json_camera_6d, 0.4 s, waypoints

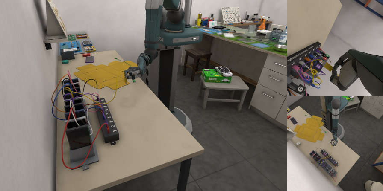R -95 -95 871, -90 37 -25, 41 47 -79, 0, tips 17 39 107, 19 52 109, 7 45 62. Base. Camera 556, 0 -86 -51
{"arm": {"position": [-0.095, -0.095, 0.871], "rotation": [0.175, 0.805, 0.567, 0.407, 0.465, -0.786], "gripper": 0.000, "thumb": [0.017, 0.039, 0.107], "index": [0.019, 0.052, 0.109], "middle": [0.007, 0.045, 0.062]}, "base": [0.000, 0.000, 0.000]}

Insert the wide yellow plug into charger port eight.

{"arm": {"position": [-0.094, -0.095, 0.871], "rotation": [0.172, 0.802, 0.572, 0.408, 0.470, -0.783], "gripper": 0.000, "thumb": [0.020, 0.055, 0.097], "index": [0.022, 0.037, 0.098], "middle": [0.007, 0.045, 0.064]}, "base": [-0.066, -0.001, 0.014]}
